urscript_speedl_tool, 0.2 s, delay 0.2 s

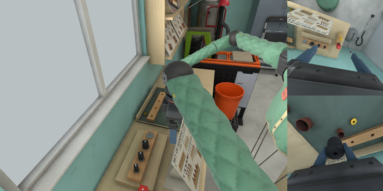R 184 913 1339, -18 98 11, -51 0 -86, 50. L 81 474 449, 0 100 0, -26 0 -97, 110. Base. Camera 1058, -4 59 81, 100 6 0

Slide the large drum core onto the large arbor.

speedl(in_tool([0.073, 0.210, -0.087, -0.02, 0.00, -0.06]), a=5) # right
rq_move(162) # right
speedl(in_tool([0.000, 0.000, 0.000, 0.00, 0.00, 0.00]), a=5) # left
rq_move(0) # left
set_base([0.000, 0.000, 0.00])
